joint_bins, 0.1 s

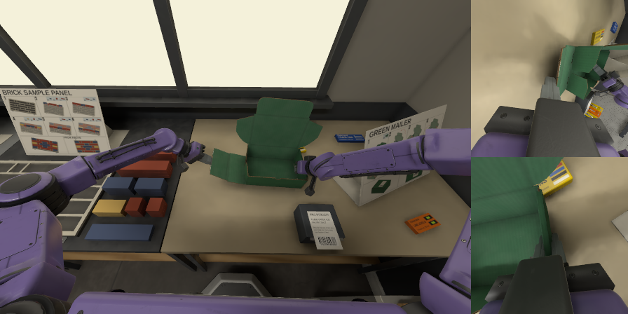R joints 130 32 15 111 -126 -25 113, 566 -261 834, 56 5 -83, -1 -100 -6, 13. L joints 81 48 83 86 -39 -54 29, 573 116 860, 11 -71 -69, -9 -70 71, 0. Torso joints 712. Base. Head 2 50. Camera 124 5 1425, 65 2 -76, 3 -100 0

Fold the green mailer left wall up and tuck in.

127 127 129 128 128 124 130 1 131 123 125 128 124 133 132 67 128 128 128 128 128 128
